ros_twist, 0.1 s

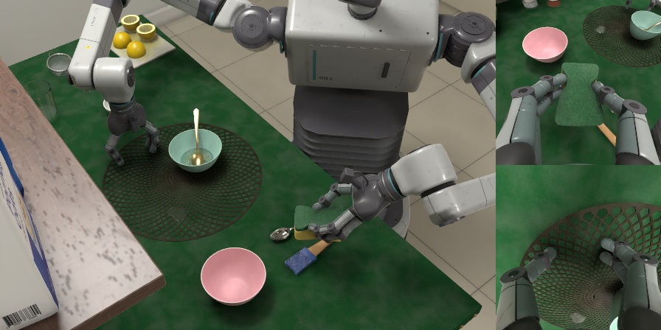R 452 -518 18, 0 0 -100, -71 71 1, 67, tips 0 -42 146, 12 41 147, -12 41 147. L 685 -57 120, 5 -76 -65, -100 -6 0, 39, tips 0 29 146, 12 -25 147, -12 -28 147. Camera 1399 -52 1006, -68 -13 -72, -15 99 -4

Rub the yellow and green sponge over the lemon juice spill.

right_twist: {linear: {x: -0.001, y: 0.000, z: 0.000}, angular: {x: 0.00, y: 0.00, z: 0.00}}
right_gripper: {position: 0.066}
right_thumb: {thumb_x: 0.000, thumb_y: 0.000, thumb_z: 0.000}
right_index: {index_x: 0.000, index_y: 0.000, index_z: 0.000}
right_middle: {middle_x: 0.000, middle_y: 0.000, middle_z: 0.000}
left_twist: {linear: {x: -0.043, y: -0.218, z: 0.004}, angular: {x: 0.01, y: 0.01, z: 0.15}}
left_gripper: {position: 0.024}
left_thumb: {thumb_x: 0.000, thumb_y: 0.000, thumb_z: 0.000}
left_index: {index_x: 0.000, index_y: 0.000, index_z: 0.000}
left_middle: {middle_x: 0.000, middle_y: 0.000, middle_z: 0.000}
